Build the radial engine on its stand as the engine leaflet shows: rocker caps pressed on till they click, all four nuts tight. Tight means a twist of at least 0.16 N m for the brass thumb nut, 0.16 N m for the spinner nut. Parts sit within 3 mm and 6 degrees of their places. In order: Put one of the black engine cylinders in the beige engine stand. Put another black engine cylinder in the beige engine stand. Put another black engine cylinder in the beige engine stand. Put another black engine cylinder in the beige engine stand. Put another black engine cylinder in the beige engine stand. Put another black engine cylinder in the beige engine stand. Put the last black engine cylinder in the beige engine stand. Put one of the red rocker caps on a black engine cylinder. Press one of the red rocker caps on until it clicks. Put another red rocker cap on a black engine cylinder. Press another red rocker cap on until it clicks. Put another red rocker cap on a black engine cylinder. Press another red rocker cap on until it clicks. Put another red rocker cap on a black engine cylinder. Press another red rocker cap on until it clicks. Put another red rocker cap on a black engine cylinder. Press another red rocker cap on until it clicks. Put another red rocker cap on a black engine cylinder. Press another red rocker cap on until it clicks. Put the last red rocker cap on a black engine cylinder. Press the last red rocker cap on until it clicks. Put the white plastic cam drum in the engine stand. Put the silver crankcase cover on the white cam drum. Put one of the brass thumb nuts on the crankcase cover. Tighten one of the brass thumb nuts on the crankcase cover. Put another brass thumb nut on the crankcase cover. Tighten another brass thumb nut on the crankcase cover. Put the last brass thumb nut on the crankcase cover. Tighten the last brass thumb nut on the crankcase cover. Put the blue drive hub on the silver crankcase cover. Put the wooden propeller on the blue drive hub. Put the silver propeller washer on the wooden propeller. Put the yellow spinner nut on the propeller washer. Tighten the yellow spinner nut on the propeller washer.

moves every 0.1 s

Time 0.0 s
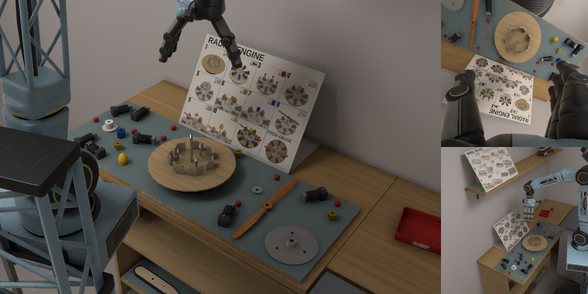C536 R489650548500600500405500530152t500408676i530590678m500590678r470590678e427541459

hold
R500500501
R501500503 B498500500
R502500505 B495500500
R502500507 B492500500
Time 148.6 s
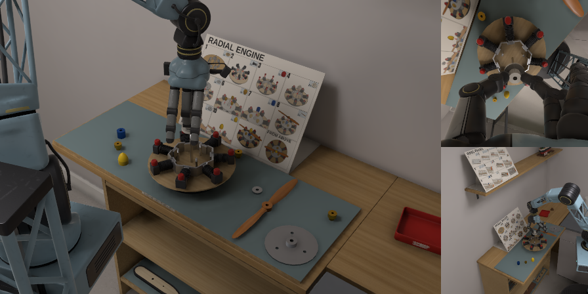C536 R482692538499600495486495401021t500478676i530611668m500522678r470611668e397560496

hold
hold
hold
R500502501
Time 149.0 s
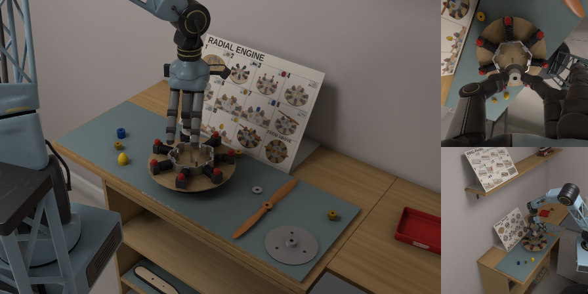C536 R482693538499600495487494401021t500478676i530611668m500522678r470611668e397560497

R501504501
R501504501
R500504500
R499505499
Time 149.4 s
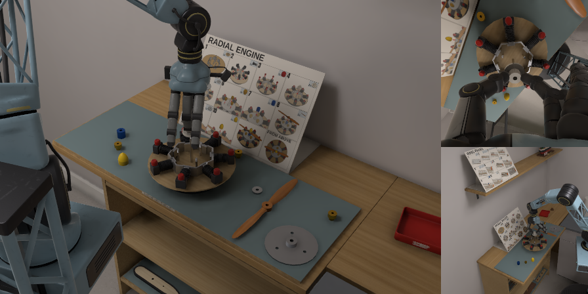C536 R482695539499600494487494401021t500478676i530611668m500522678r470611668e398561498

R500508499
R500515500
R500522501
R500526500
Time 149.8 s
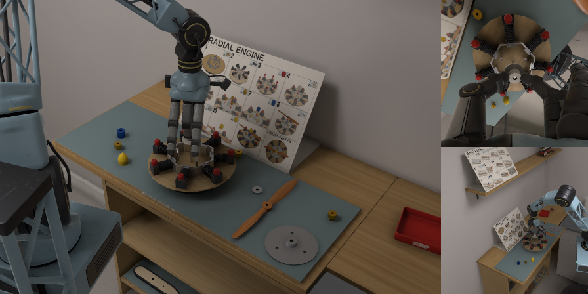C536 R482702539499600494487494401021t500478676i530611668m500522678r470611668e399564502

R500526500
R501525500500500500500
R500525500
R500525499
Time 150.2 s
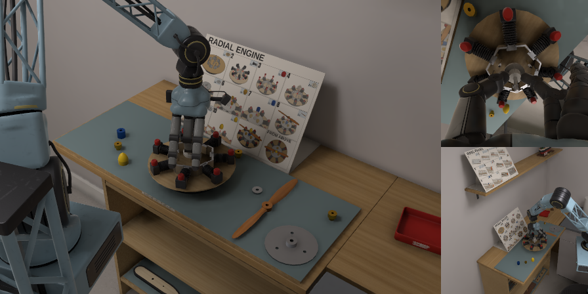C536 R482713539499600494487494401021t500478676i530611668m500522678r470611668e401568509

R500524500
R500517500e503510512
R499509500
R500503499
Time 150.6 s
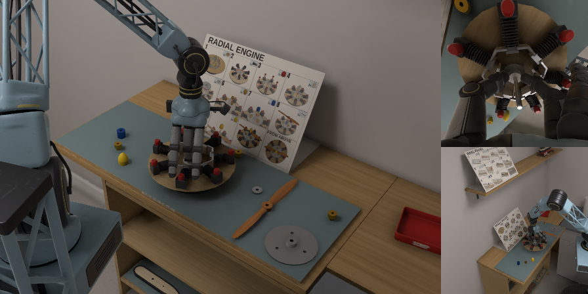C536 R482719539499600494487494401020t500478676i530611668m500522678r470611668e403572513

hold
hold
hold
R500500500t500502499m500497499
R500499500t500499500m500499500
